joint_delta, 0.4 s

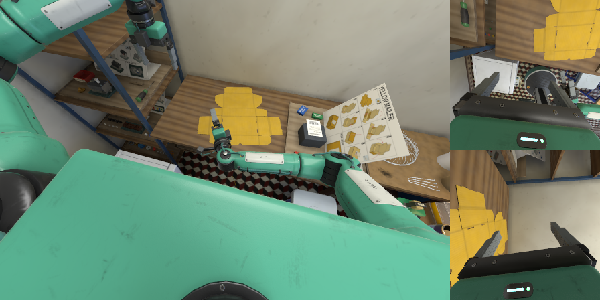R joints 52 9 -100 101 -36 -69 -4, 531 172 241, 88 47 -11, 3 17 99, 110. L joints 101 62 -91 98 96 -98 37, 583 391 445, 0 0 -100, 0 -100 0, 110. Torso joints 805. Base. Head 15 61. Camera 119 20 777, 46 12 -88, 26 -97 0

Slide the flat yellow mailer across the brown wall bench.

R430447493472552287644500 L499500500500500500500500 E500500
